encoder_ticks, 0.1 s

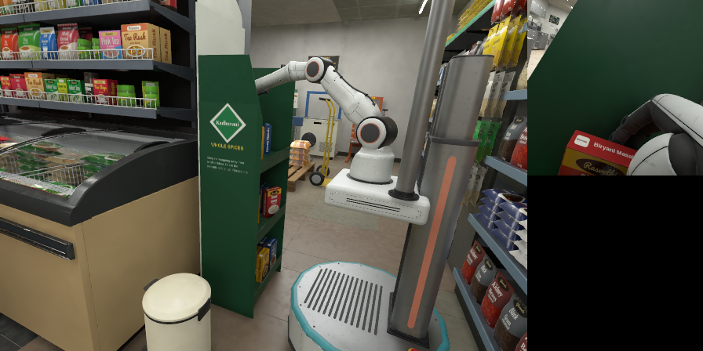R joints 17 45 61 15 123 -137, 667 31 974, -21 43 -88, 22 90 38, 32, tips 21 39 176, 33 91 178, 9 93 177, -14 60 80, -31 59 73. Torso joints 410. Camera -14 1073 1093, 43 -86 -28, -89 -46 5
2243,2557,2746,2215,3444,486,32,21,39,176,33,91,178,9,93,177,-14,60,80,-31,59,73,410

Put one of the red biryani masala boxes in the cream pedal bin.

2244,2552,2751,2211,3446,486,17,23,65,169,31,78,174,9,82,173,-15,60,80,-30,59,72,410
